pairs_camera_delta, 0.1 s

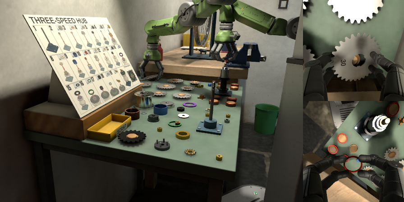R 343 -187 1212, -1 96 30, -91 12 -40, 22, tips 19 -21 129, 18 18 129, -18 16 129, -18 -18 129. L -1 -136 1400, -4 95 31, -94 -14 32, 71, tips 18 46 148, 18 -41 148, -18 -40 148, -18 46 147. Base. Camera 1111, 1 -95 -30

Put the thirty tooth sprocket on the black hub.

R: position x=-1 y=+0 z=+1 rotation rx=-0.1 ry=+0.0 rz=-0.1 grip=-15 thumb thumb_x=+0 thumb_y=+1 thumb_z=-1 index index_x=+0 index_y=-3 index_z=-1 middle middle_x=+0 middle_y=-2 middle_z=-1 ring ring_x=+0 ring_y=+4 ring_z=-2 | L: position x=+2 y=+9 z=+0 rotation rx=-0.9 ry=+0.4 rz=-1.4 grip=-15 thumb thumb_x=+0 thumb_y=-3 thumb_z=+0 index index_x=+0 index_y=+8 index_z=+0 middle middle_x=+0 middle_y=+8 middle_z=+0 ring ring_x=+0 ring_y=-14 ring_z=+0 | base forward=+0 left=+0 turn_left=+0.0
